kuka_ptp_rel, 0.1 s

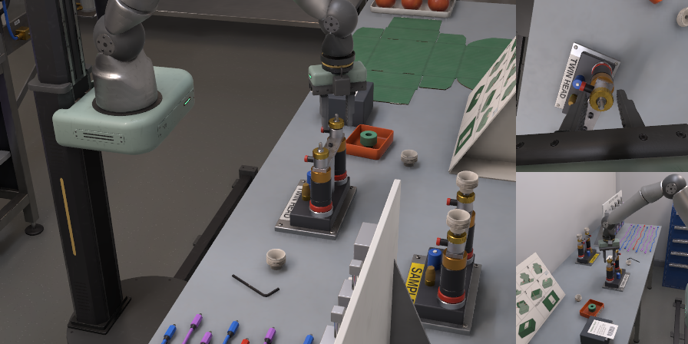R joints 9 31 1 98 -1 52 -125, 566 -77 187, 0 0 -100, 89 46 0, 40. Torso joints 529. Base. Camera 940 -1644 999, -29 82 -50, 95 31 -4

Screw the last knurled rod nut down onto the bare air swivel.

GRIP(0.0)
